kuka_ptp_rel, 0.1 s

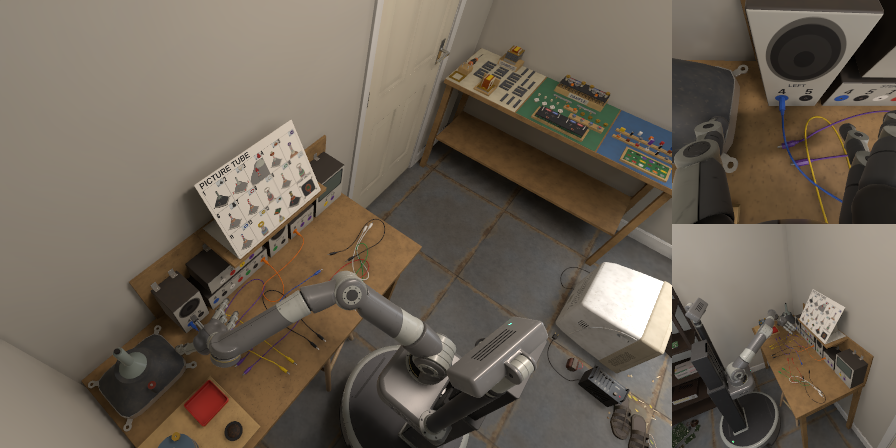R joints -12 56 59 73 -113 80 153, 730 441 97, 67 -4 -74, -6 -100 0, 152, tips 0 -89 176, 30 125 157, 0 89 178, -30 124 157. Torso joints 532. Camera 117 593 1460, 33 -49 -81, -77 -63 7

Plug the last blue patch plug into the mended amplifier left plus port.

GRIP(103.0)
SET_thumb({thumb_x 0.0, thumb_y 14.0, thumb_z 1.9})
SET_middle({middle_x 0.0, middle_y -1.4, middle_z -1.1})
